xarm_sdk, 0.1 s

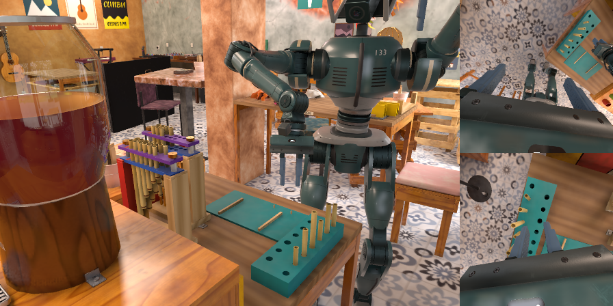R 586 -169 232, 34 3 -94, 10 -99 0, 28. L 492 162 612, 0 0 -100, 0 -100 0, 110. Base. Camera 1423 -69 615, -90 -28 -34, -29 96 -2
right.set_servo_cartesian([586.5, -169.3, 232.2, 179.7, -19.7, 6.1])
right.set_gripper_position(216)
left.set_servo_cartesian([491.6, 161.9, 612.5, -180.0, 0.0, 0.0])
left.set_gripper_position(850)
base.move(0.0, 0.0, 0.0)

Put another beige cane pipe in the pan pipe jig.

right.set_servo_cartesian([591.2, -124.3, 208.3, 180.0, -19.2, 11.2])
right.set_gripper_position(220)
left.set_servo_cartesian([491.7, 161.9, 612.3, -180.0, 0.0, 0.0])
base.move(0.0, 0.1, 0.0)
